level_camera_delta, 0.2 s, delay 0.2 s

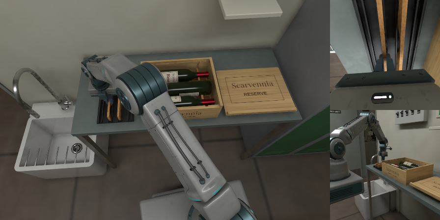R -262 777 464, 0 100 -5, 100 0 7, 8. Base. Camera 824, -1 88 47, 100 1 0

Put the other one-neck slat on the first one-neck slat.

R502469500500500500492 B500500500
